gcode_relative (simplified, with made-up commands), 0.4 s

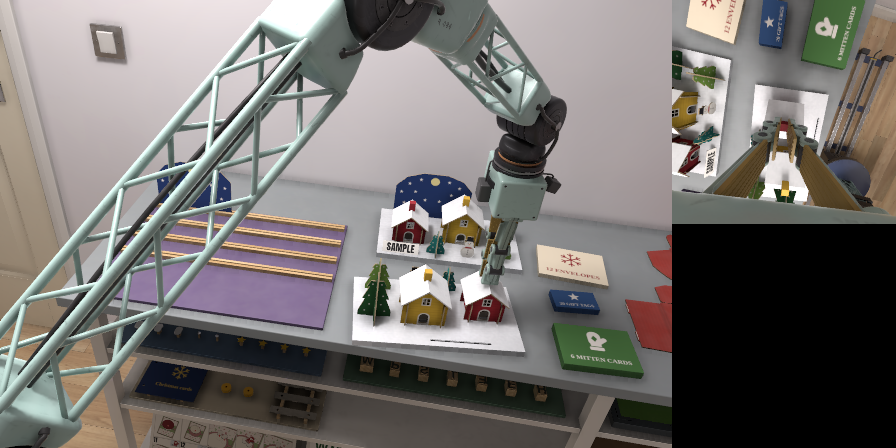R 707 -578 124, 0 0 -100, -99 -14 0, 13. Camera -255 -398 857, 81 12 -57, 18 -98 5

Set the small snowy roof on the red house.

G91 G1 X0.2 Y0.2 Z-4.5 A0.0 B0.0 C0.0 S29.9
